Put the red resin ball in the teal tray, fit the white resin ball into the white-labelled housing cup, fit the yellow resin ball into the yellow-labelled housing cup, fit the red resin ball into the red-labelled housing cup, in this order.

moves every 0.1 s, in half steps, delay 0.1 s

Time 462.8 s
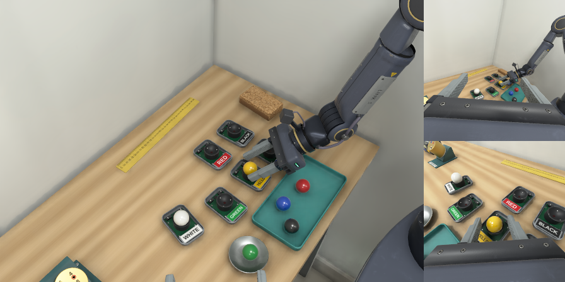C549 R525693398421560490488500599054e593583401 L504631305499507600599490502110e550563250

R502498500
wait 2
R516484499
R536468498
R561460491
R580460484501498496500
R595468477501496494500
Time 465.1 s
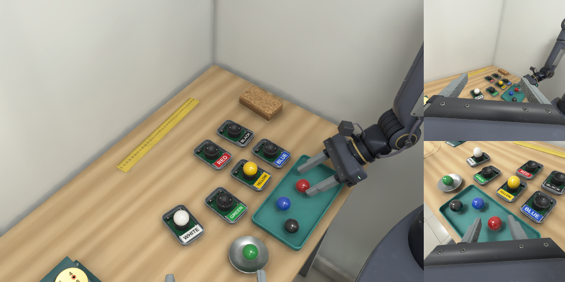C549 R556693387426566488484500599054e606577402 L504631306499507600599490502110e550563250

R498508498
hold
hold
R502500500498500500460
R502500500498500500460
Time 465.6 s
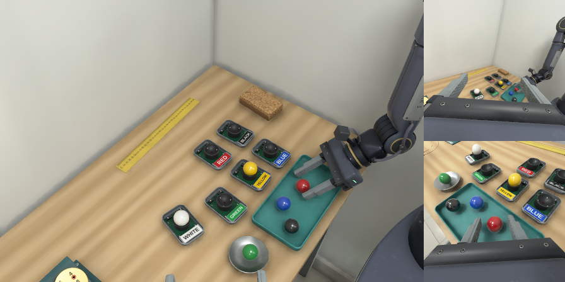C549 R555696387426566488484500599054e603580404 L504631305499507600599490502110e550563250

R502500500500500500460
hold
R502498498500500500460
hold
hold
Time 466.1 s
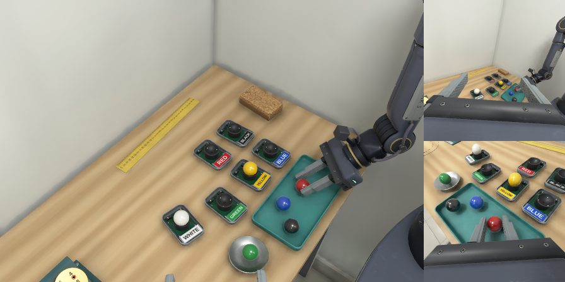C549 R555696387426566488484501599032e603580404 L504631305499507600599490502110e550563250

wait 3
R495480505
R481460509
R461446519500502502500
R438446529501504504500
R420454539501506506500
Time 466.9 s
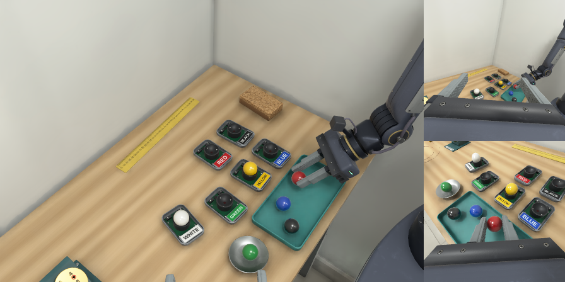C549 R551689389425565488485500599031e609574399 L504631305499507600599490501110e550563250

R409462547499508508500
R405474549499510508500
R403484550499510508500
R401494548499508508500
R403502548501508508500
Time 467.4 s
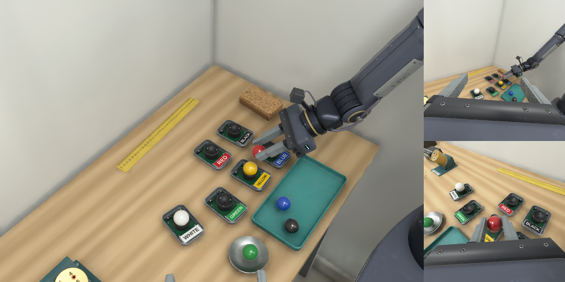C549 R526680402421561493492500600031e606574398 L504631305499507600599490502110e550563250

R414510542501508506500
R433516534501506504500
R452522525501504504500
R468524516
R487514508
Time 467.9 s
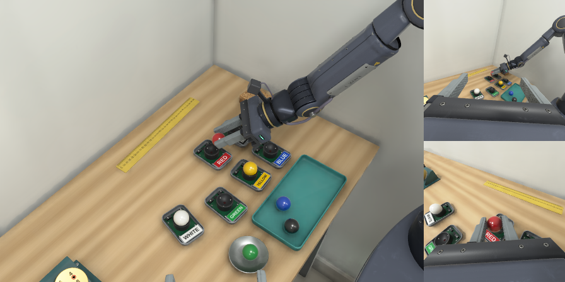C549 R505684412418557498497500600031e593583402 L504631305499507600599490502110e550563250

hold
R502498500
hold
R502502500
R500510500
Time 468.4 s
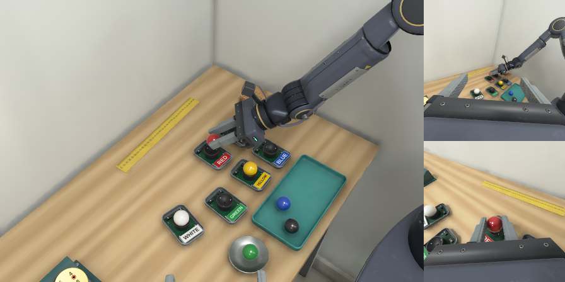C549 R503686413418557498498500600031e590585402 L504631305499507600599490502110e550563250

R496520503
R496522503
R498520502
R500516500498500500500
R502514500
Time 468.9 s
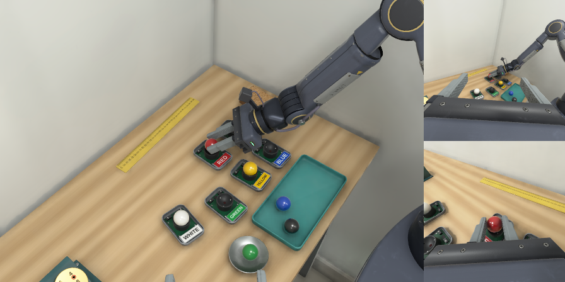C549 R502691414418557498498500600031e587589403 L504631305499507600599490502110e550563250

R502510500
R502508500500498500523
hold
hold
hold
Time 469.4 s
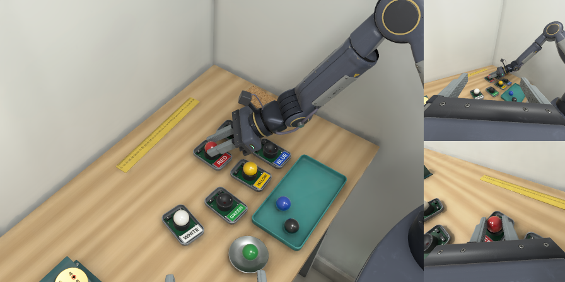C549 R502693414418557497497501600031e586591404 L504631305499507600599490502110e550563250

hold
hold
hold
hold
R506480501
R512462500
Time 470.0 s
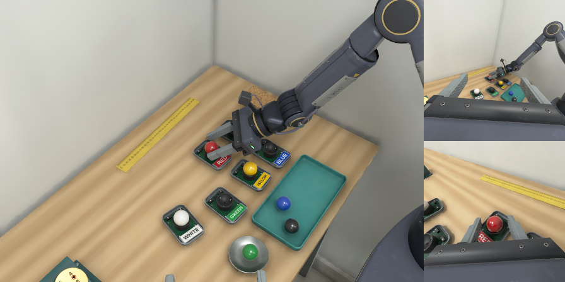C549 R502693414418557497497501600054e586591404 L504631305499507600599490502110e550563250

R520444498
R524430500500500500528
R533422502
R541420501500500500540
R543426501500500500540
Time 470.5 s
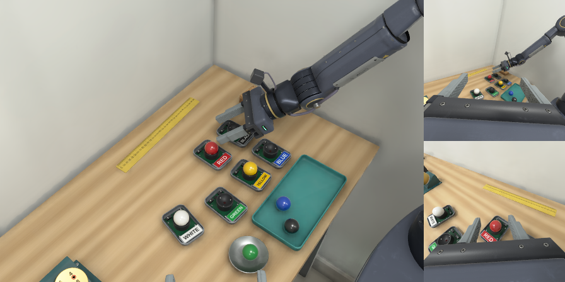C549 R508676414418557497497500600064e598580402 L504631305499507600599490501110e550563250

R539438501500500500539
R531452501
R525464502
R516482501
hold
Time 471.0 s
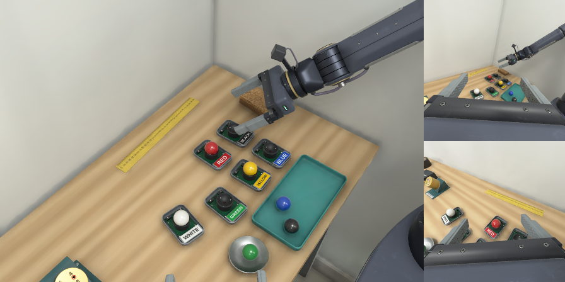C549 R516662414418557498497500600110e614571397 L504631305499507600599490501110e550563250

hold
hold
hold
hold
hold
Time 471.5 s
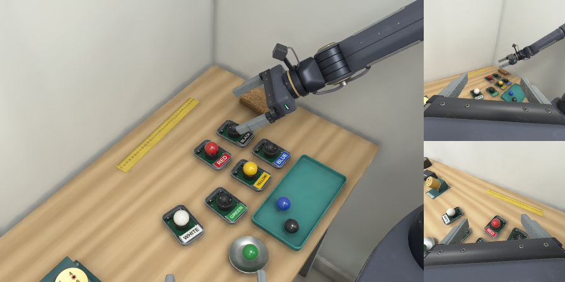C549 R517662414418557497497500600110e615571397 L504631305499507600599490502110e550563250

hold
hold
hold
hold
hold
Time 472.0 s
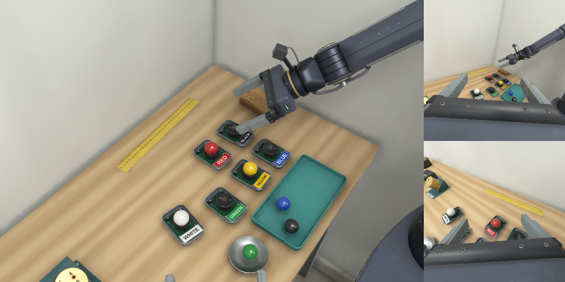C549 R517662414418557497497500600110e615571397 L504631305499507600599490502110e550563250

done
